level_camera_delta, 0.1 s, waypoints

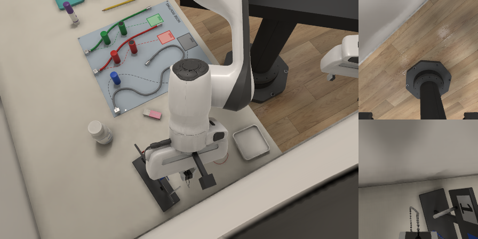R 4 607 84, -2 81 -59, -91 -27 -33, 2. L 473 612 352, 0 100 0, -98 0 22, 80. Camera 743, -3 93 36, 100 3 0

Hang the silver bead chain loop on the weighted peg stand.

R498500496498500500503 L500500500
